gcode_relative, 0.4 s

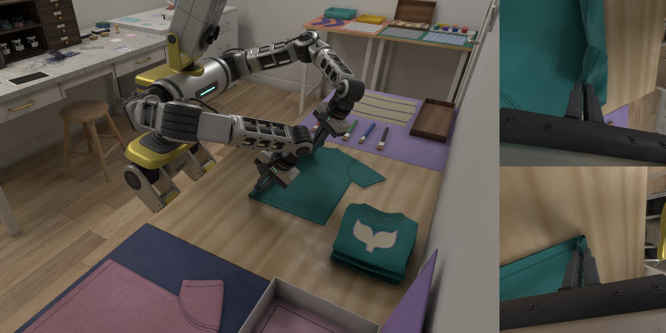R 390 -146 37, -50 0 -87, -87 0 50, 5. L 453 114 74, -38 0 -92, -84 42 35, 5. Base. Camera 780 -873 660, -42 72 -56, 86 51 1

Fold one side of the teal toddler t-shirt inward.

T1 G91 G1 X4.3 Y0.2 Z-8.1 A0.2 B2.6 C0.0 S5.1
T2 G91 G1 X13.6 Y-0.2 Z-29.5 A-1.9 B2.3 C-4.1 S5.1
